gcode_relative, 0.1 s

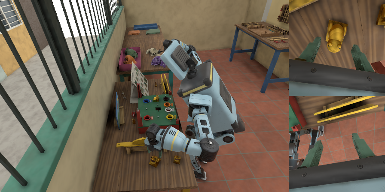R 402 -330 301, 0 0 -100, 34 -94 0, 66. L 299 547 97, 0 0 -100, -98 22 0, 69. Base. Camera 63 1210 1065, 30 -75 -58, -94 -32 -8

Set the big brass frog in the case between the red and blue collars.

T2 G91 G1 X0.4 Y0.0 Z-5.6
